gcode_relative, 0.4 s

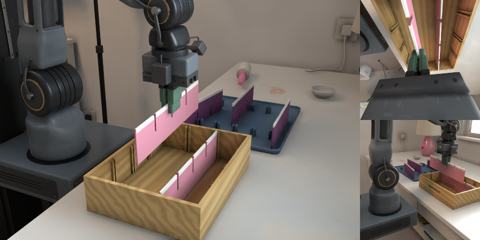R 394 -24 169, 0 3 -100, 100 0 0, 3. Base. Camera 716 -677 440, -39 84 -39, 91 42 0

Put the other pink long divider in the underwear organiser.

G91 G1 X-9.4 Y-25.6 Z-14.6 A0.0 B0.0 C0.0 S0.0
